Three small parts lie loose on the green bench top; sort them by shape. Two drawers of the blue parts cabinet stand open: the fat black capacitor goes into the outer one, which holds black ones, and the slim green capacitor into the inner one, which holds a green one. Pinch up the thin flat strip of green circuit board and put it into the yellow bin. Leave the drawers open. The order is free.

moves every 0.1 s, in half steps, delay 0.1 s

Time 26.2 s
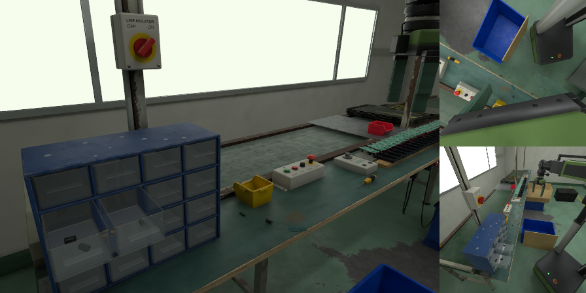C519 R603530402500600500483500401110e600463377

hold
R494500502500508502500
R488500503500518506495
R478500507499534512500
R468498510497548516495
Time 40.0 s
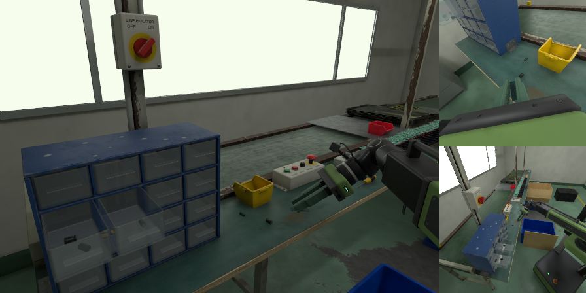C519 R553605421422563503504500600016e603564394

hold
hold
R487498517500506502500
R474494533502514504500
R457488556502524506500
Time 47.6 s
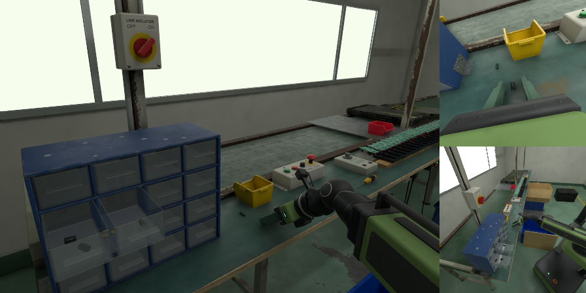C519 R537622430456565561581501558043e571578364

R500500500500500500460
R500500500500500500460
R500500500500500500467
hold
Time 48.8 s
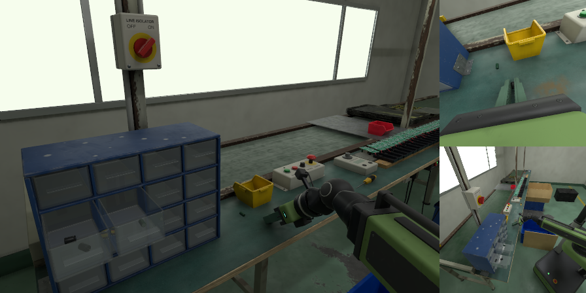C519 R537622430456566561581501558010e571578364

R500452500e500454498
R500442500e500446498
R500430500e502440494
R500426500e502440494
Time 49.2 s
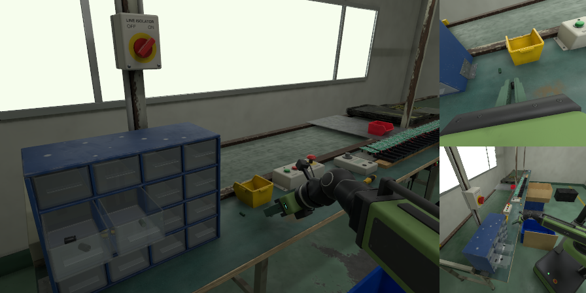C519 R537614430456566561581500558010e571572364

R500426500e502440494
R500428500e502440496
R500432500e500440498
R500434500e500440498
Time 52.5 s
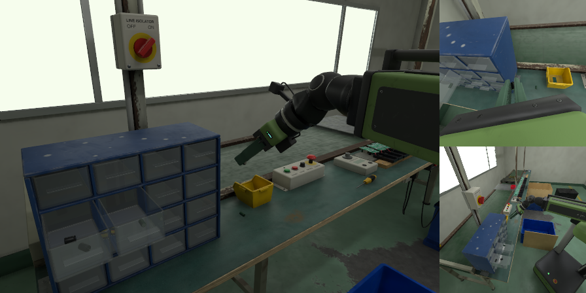C519 R511567410441570539555499584010e559520360

R400500393498450502500
R400496393498450502500
R398492391500452506500
R398488393500454508500
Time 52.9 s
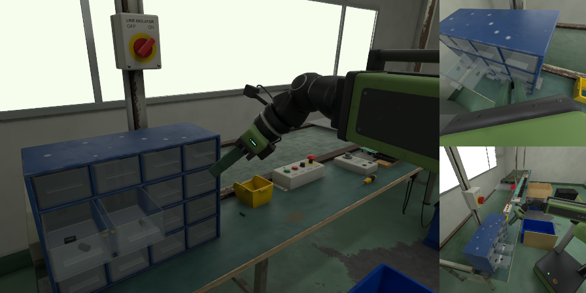C519 R495567393432570522530500595010e550520356

R397482395501458512500
R395476399501462514500
R389474409501474514500
R384478418499486512500
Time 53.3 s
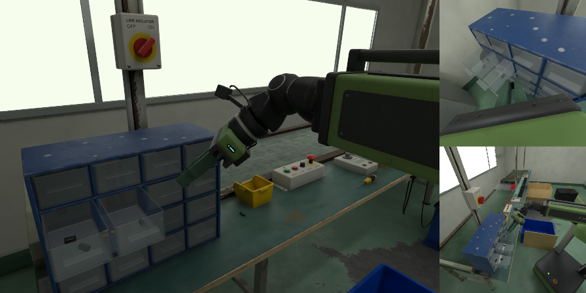C519 R478564377426567506508500600010e541520351

R380490428496502506500
R379502434496516500500
R379512440496530494500
R383514442498538492500
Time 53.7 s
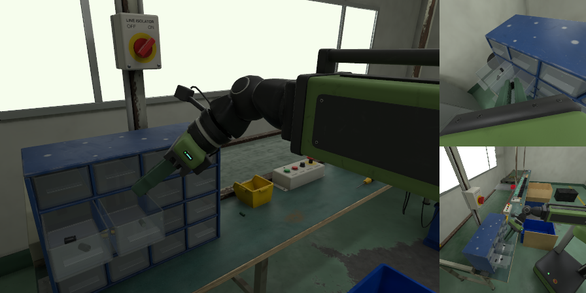C519 R459563365424565506509502600010e527520343

R385508440502542494500
R389504440504540496500
R407518449499532490500
R432536463495522478500
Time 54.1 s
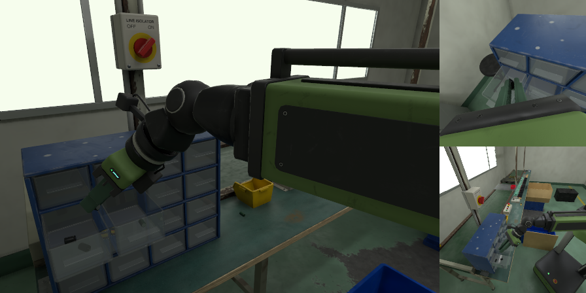C519 R441565356430568522531501595010e509520327

R459556484488512467500
R476564499484504461500
R488560507484502461500
R492552508484500463500
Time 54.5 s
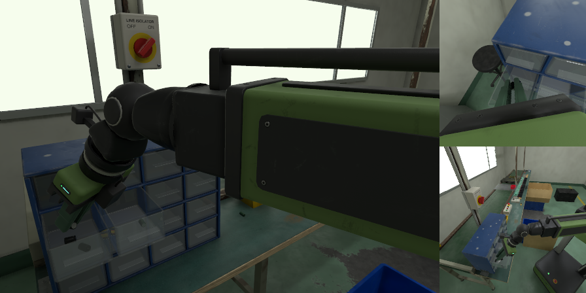C519 R433573353444580522537500593010e493520323

R496542506488500469500
R498530506491500474500
R500520504493500482500
R500512504495502488510
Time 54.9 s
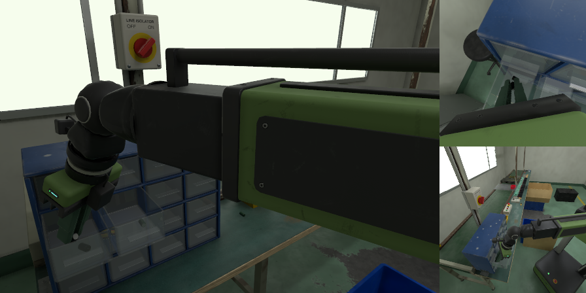C519 R433580354458589517538500593010e482520328

R500506502498500494508
hold
hold
hold
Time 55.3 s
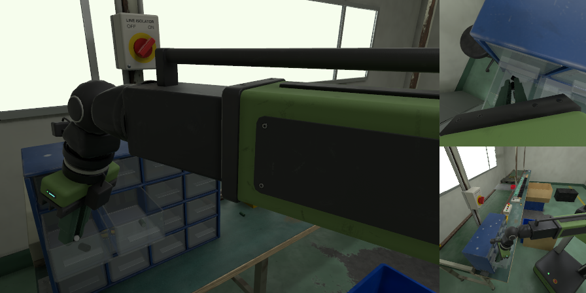C519 R433581354462591515538500593010e479520330

hold
hold
hold
hold
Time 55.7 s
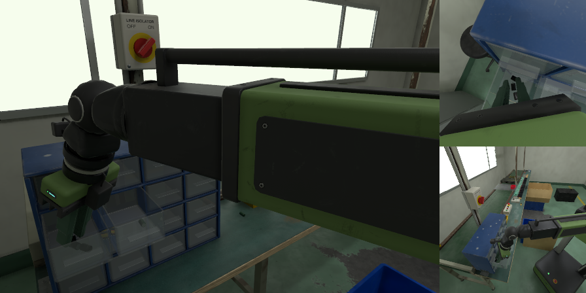C519 R433581354462591515538500593018e479520330

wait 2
R500494498502500506500
R500488496505500512500
R502476494507500522500
R504464492512500529500
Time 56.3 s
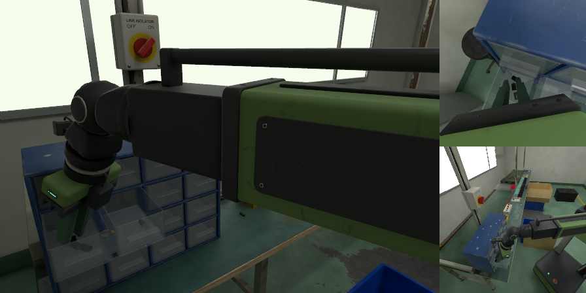C519 R433580354459590517538500593018e481520329

R506450492514500537500
R507438490516500543500
R513432489516496543500
R517432489514490541503
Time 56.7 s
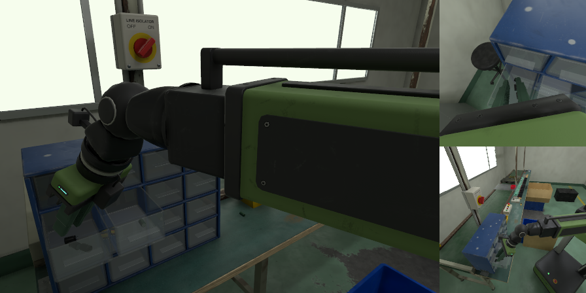C519 R434572352442578523537501593018e491520324

R527448485506478532500
R533464482499466522500
R535476480495456516500
R533474478495452514503
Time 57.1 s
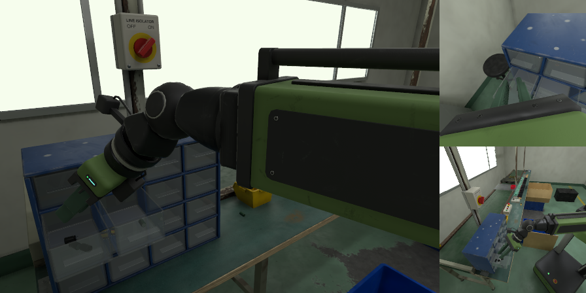C519 R438564350427567517525503597021e505520322

R531464484497452520500
R534452498501458526503
R540436530506470534500
R547426564508482538500
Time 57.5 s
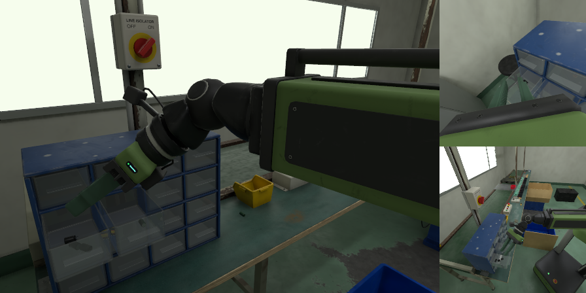C519 R443559348419558497500506600027e514520331

R555428595510498536500
R560434615510512532503
R563444627509524526500
R567454631507532522500
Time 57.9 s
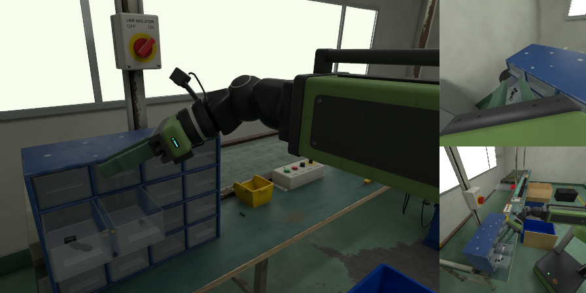C519 R452548362409542498498500600030e526520342

R571462633505538518500
R577468632503540514500
R581474630503542512500
R587480628501542510504
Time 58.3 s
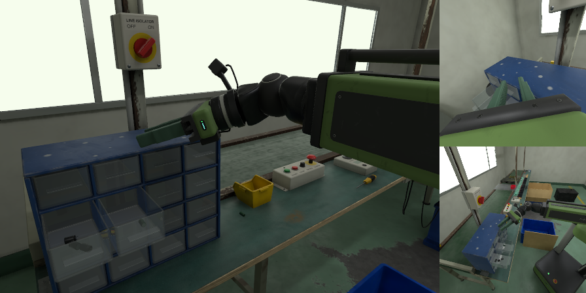C519 R464542383407533517518498598030e537520349

R592486623500542506500
R598490621498542504500
R604498615498544502500
R608504611496544500504
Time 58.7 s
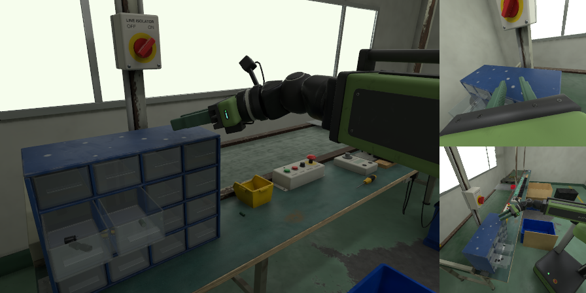C519 R479539403412530537539500592034e546520354

R612514606494544496500
R615524600492542492500
R617538592487542487500
R618550584485542483505
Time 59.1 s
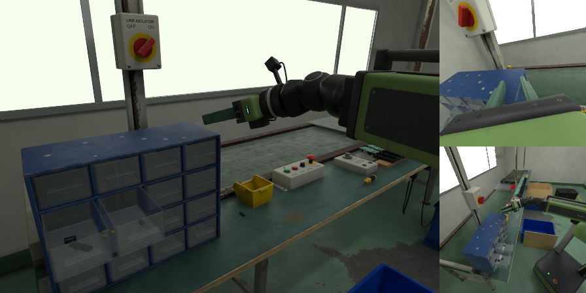C519 R496541420423533555559502581038e555520358

R612552574483542481500
R601550563485538483500
R585540552489532485500
R568530539491526488500
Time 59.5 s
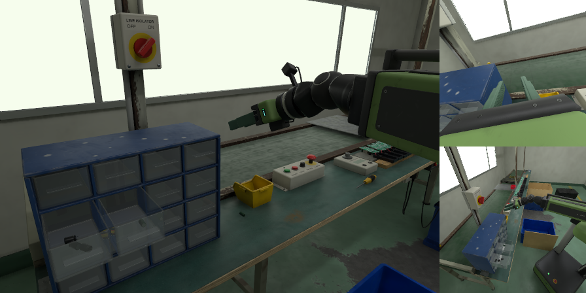C519 R514549431440544567575502566043e560520362

R543518524
hold
hold
R502502500500502498500
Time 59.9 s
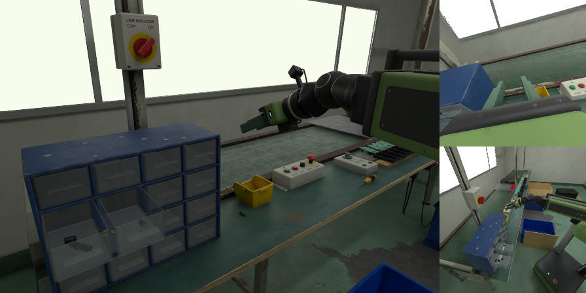C519 R521552435447548570580501560043e562520364

R500502500
hold
hold
hold
R500502500
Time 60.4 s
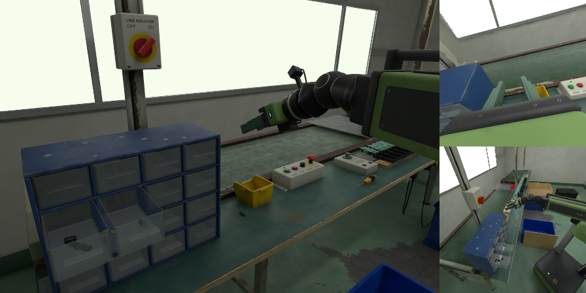C519 R521552435448548571581500559043e562520364

R500508500e500508500
R500520500e500520500
R500532500e500534500
R500544500e500544500
R498556500e498552502
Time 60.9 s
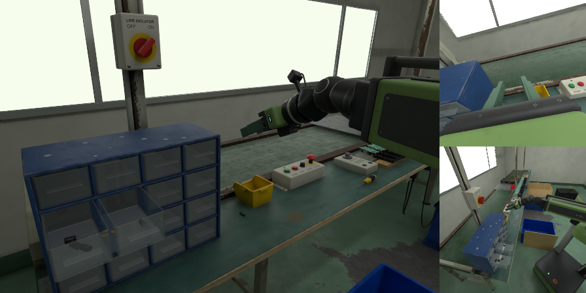C519 R521555435448548571581500559043e562522364

R498566500e498558504
R498574500e496560504
R500572500e498560504
R500568500e500560502
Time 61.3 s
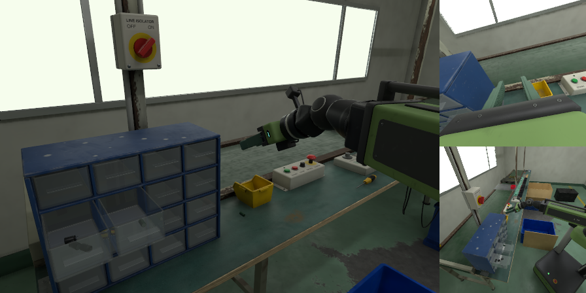C519 R521565435449549570581500559043e562531364

R500568500e500560502
R500566500e500560500
R500566500e500560500
R500566500e500560500
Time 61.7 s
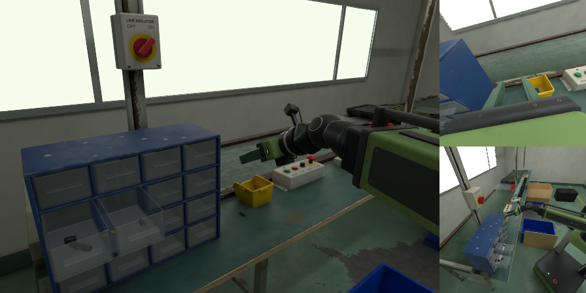C519 R521575435449550570581500559043e562541364

R500564500e500560500
R500568500e500560502
R500568500e500560502
R500568500e500560502
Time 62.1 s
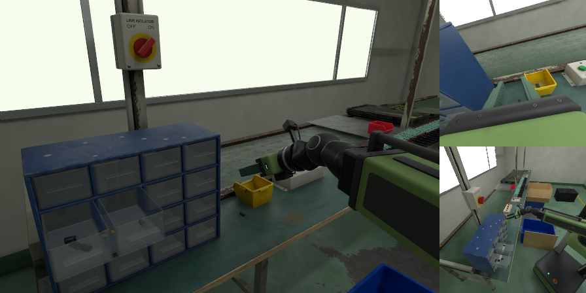C519 R521585435449550570581500559043e562551364

R500564500e500560500
R500566500e500560500
R500566500e500560500
R500566500e500560500
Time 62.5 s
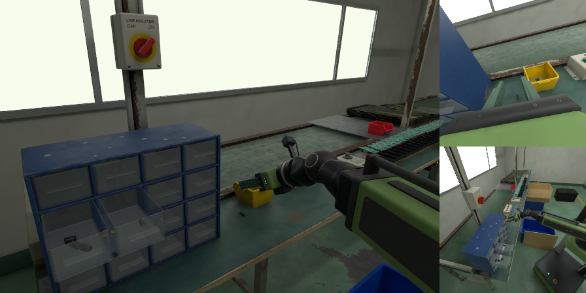C519 R521595435449550570581500559043e562561364

R500566500e500560500
R500566500e500560500
R500564500e500560500
R500560500e500560500
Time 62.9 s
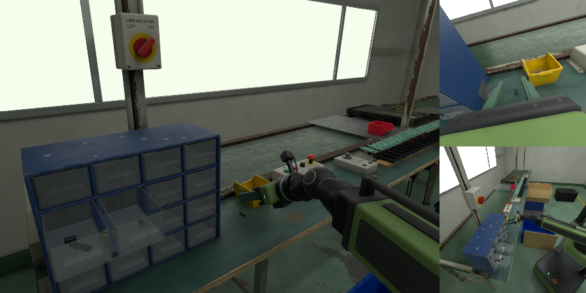C519 R521605435449550570581500559043e562571364

R500552500e502560496
R500542500e502548498
R500528500e502532498
hold
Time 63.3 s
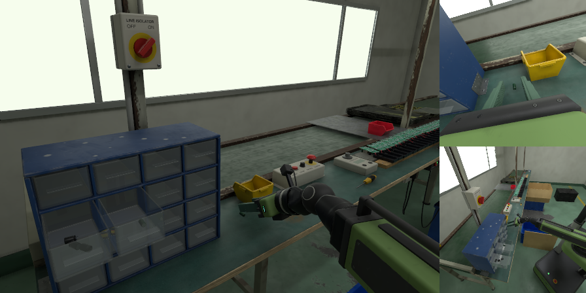C519 R521613435448548571581500559043e562580364

hold
hold
R492508506496500498497
R487518515494502494500
